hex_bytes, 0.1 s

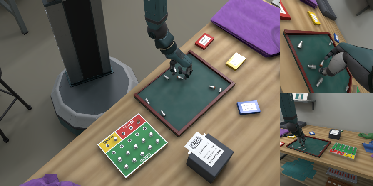R 150 1100 787, -6 99 -13, 91 0 -41, 22, tips 15 21 124, 15 73 126, 6 43 74. Camera 1133, -1 84 54, 100 1 0

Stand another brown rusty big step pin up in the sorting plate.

807801829800800800C4F800800800800800800800800800
